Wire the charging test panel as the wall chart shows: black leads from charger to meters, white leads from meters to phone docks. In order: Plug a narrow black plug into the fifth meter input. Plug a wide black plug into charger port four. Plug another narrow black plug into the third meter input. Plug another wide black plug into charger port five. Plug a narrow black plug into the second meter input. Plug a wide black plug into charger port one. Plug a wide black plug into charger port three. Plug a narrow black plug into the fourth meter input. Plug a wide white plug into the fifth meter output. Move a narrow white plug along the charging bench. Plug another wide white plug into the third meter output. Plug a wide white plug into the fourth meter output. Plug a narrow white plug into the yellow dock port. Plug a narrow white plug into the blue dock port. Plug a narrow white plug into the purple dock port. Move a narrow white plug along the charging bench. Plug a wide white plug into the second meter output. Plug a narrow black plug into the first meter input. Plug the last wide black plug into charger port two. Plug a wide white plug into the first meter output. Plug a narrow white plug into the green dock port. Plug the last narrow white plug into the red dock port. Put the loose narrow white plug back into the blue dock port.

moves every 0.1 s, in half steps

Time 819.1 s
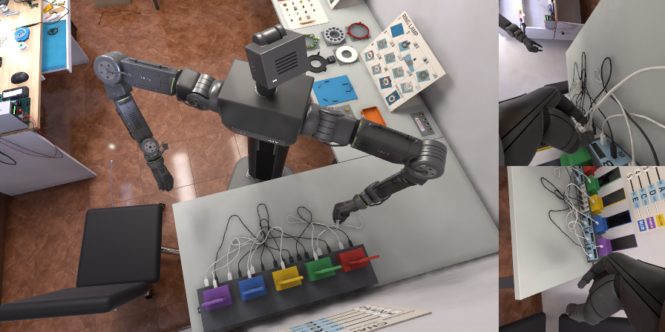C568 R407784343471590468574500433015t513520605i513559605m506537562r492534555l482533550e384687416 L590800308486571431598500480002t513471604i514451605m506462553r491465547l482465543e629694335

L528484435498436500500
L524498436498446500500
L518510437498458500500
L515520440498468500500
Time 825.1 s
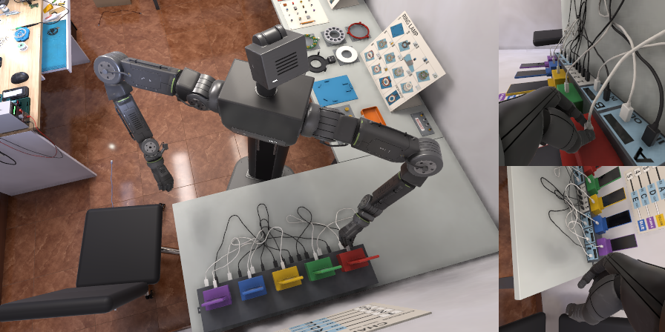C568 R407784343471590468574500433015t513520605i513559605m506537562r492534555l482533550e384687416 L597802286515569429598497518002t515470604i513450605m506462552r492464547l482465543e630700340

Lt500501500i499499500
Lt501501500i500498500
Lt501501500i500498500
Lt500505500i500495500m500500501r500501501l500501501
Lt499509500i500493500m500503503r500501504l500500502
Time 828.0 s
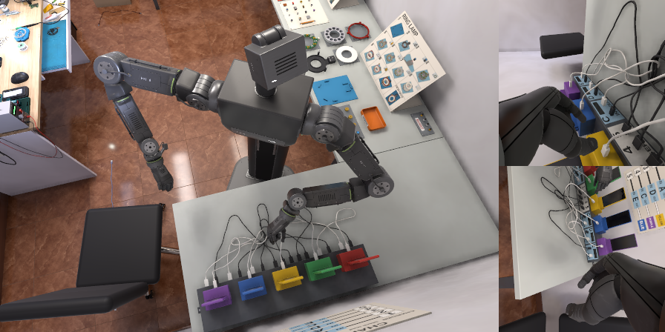C568 R407784343471590468574500433015t513520605i513559605m506537562r492534555l482533550e384687416 L521791288518569430597498523016t513480605i513441606m505463562r492466555l482467550e611743335

L379520477499496504500e389544420
L409536473e407524431
L441552469e430506442
L475564466e457496459
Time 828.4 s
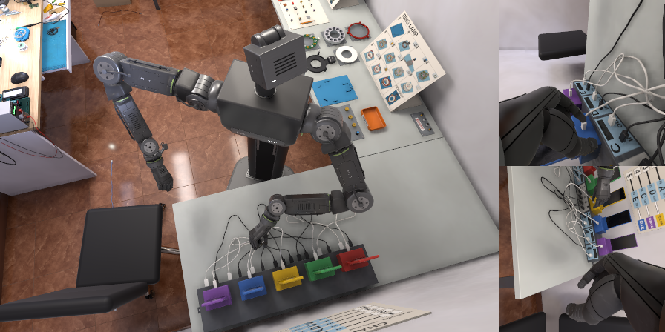C568 R407784343471590468574500433015t513520605i513559605m506537562r492534555l482533550e384687416 L506798283518569430597500525016t513480605i513441606m505463562r492466555l482467550e594749323

L497570466
L510570467
L510566469
L509556474
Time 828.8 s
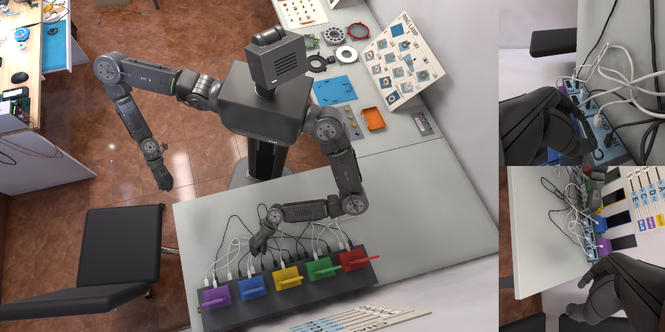C568 R407784343471590468574500433015t513520605i513559605m506537562r492534555l482533550e384687416 L506810277518569430597500525016t513480605i513441606m505463562r492466555l482467550e590749321

L510546476
L508538478
L508534480
L506524487
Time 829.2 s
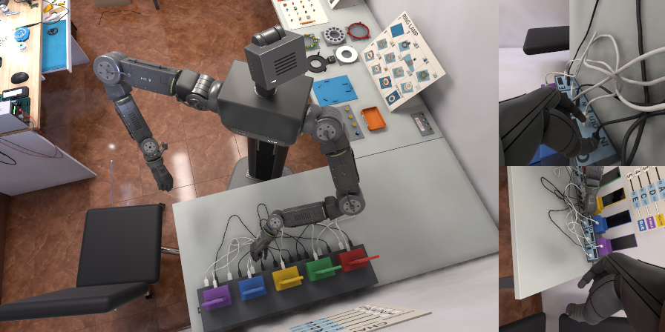C568 R407784343471590468574500433015t513520605i513559605m506537562r492534555l482533550e384687416 L507817273518569430597500525016t513480605i513441606m505463562r492466555l482467550e588751321

hold
hold
hold
L509508492496500499500t500497500i500503500
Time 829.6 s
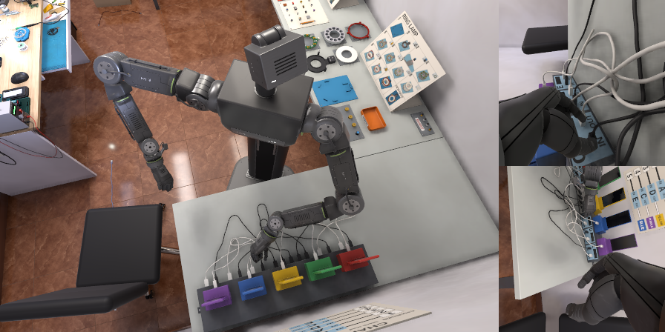C568 R407784343471590468574500433015t513520605i513559605m506537562r492534555l482533550e384687416 L507818272518569430597500525016t513480605i513441606m505463562r492466555l482467550e587751321

L513516483494498499500t500493499i500506499
L513516485494498499500t500497500i500503500
L509510492
Lt500501500
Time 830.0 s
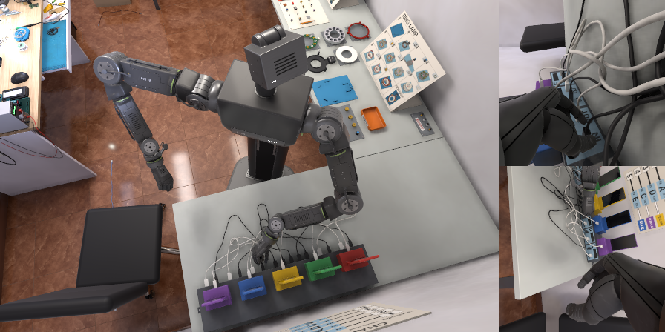C568 R407784343471590468574500433015t513520605i513559605m506537562r492534555l482533550e384687416 L509820270519567428597500525010t513477605i513444606m505463562r492466555l482467550e587752322

hold
hold
Lt500497500i500504500
Lt500495500i500506500
Lt500495500i500506500
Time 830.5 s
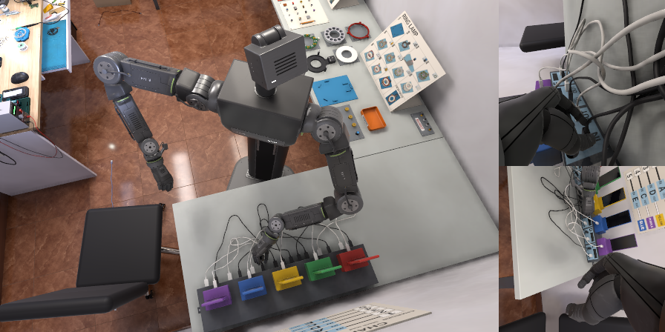C568 R407784343471590468574500433015t513520605i513559605m506537562r492534555l482533550e384687416 L509820270519567428597500525006t513474605i513448606m505463562r492466555l482467550e587752322

Lt500495500i500506500
Lt500498499i500502499
Lt500495498i501507497m500500499
Lt501491497i502511496m500500498r500500498l500500498
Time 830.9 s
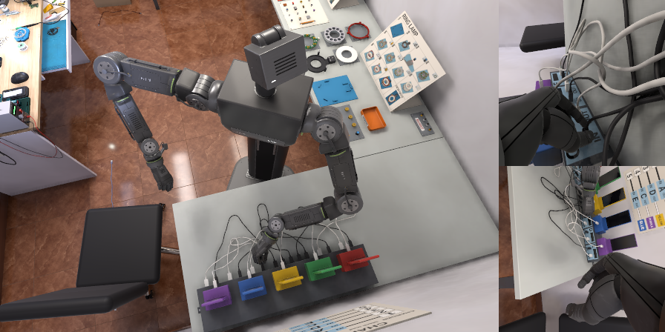C568 R407784343472590468574500433015t513520605i513559605m506537562r492534555l482533550e384687416 L509820270519567428597500525000t513469603i513452605m505463562r492466555l482467550e587752322

Lt501491498i502511497m500500497
Lt501492498i502511497r500500497l501500498
Lt501491497i502511496m500500497l501499498
Lt501489496i502513495r500500498
Lt501488495i502514494m500500497r500500498l500500498
Lt501487495i502515494r500500498l500500498
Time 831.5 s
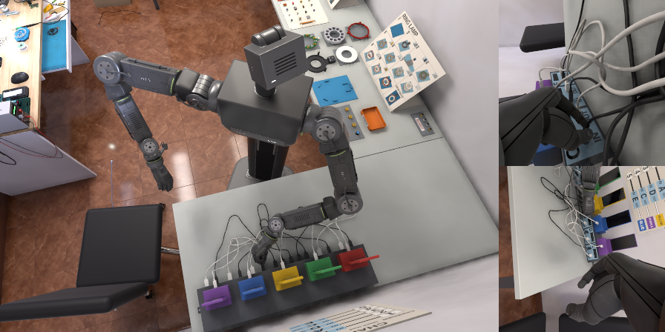C568 R407784343472590468574500433015t513520605i513559605m506537562r492534555l482533550e384687416 L509820270519567428597500525000t513467604i514454605m505463557r492466551l482467546e587752322

Lm500500497r500500498
Lr500500498l500499498
L502498498t501488496i502514495m500500498r500499498
L501498496t501489496i502512495m500500498
Lt501490497i502511496m500499498r500499499l500499499
L501498496t501492498i502509497r500499499
Lt500494498i501507497
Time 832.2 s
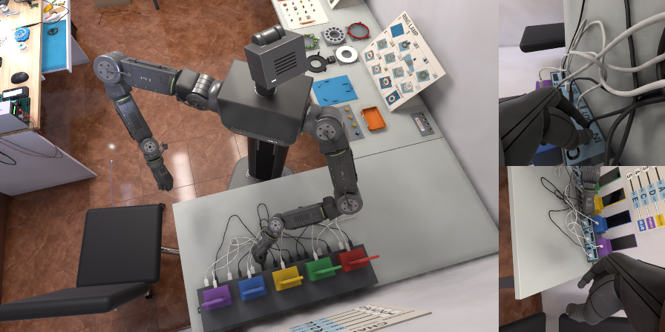C568 R407784343471590468574500433015t513520605i513559605m506537562r492534555l482533550e384687416 L509820270519567428597500525000t513468604i514454605m505462553r492465548l482465543e586752322

Lt500495498i501506498m500500501
Lt500496499i500505499m500501502r500500501l500501501
L502498500i501504499m500501503r500500502l500501502
L501496506t500494498i501505498
L499492515t500495499
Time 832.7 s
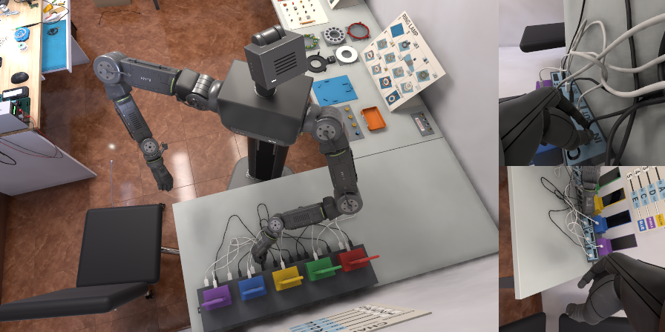C568 R407784343472590468574500433015t513520605i513559605m506537562r492534555l482533550e384687416 L509820270519567428597500525000t513469604i514454606m505463556r492465550l482466545e586752322

L496490523t500496499i500504499m500500501r500500501l501500501
L494490530500502500500t500497499i500503499m500500502r500501502l501500502
L491490536500506500500t500498499
L484492544502516500500t500501500i500499500m500500503r500501503l500501502
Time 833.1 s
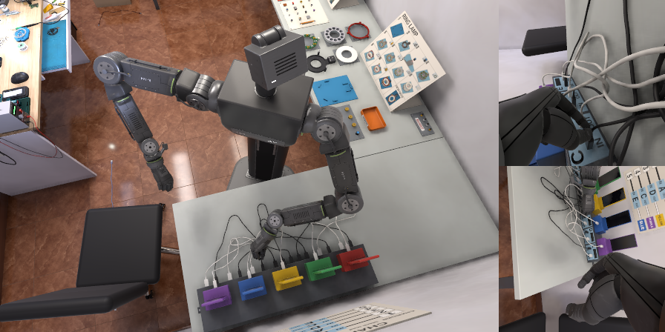C568 R407784343471590468574500433015t513520605i513559605m506537562r492534555l482533550e384687416 L507818275518567428597500524000t513467604i514456605m505463558r492466551l482466547e587753323

L471498561502534500500i499497501m500500505
L458502577502550502500t500501501l500500501e510486488
L450504589504562501500r500500502l500500501e500474467
L447502596504568501500l500500501e488462449
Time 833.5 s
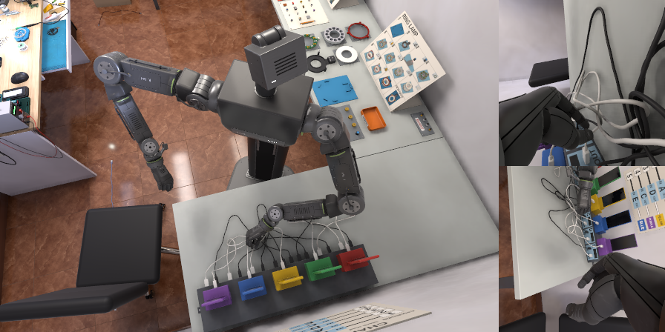C568 R407784343471590468574500433015t513520605i513559605m506537562r492534555l482533550e384687416 L500819286500568426600500500000t512468604i513453606m505463562r492466553l482467548e589751321

L447504596506570499500l500500501e474456438
L445504596506570499500r500500501l500500501e459456437
L449506594506568499500i500498500l500500501e452464444
L453508591506564499500
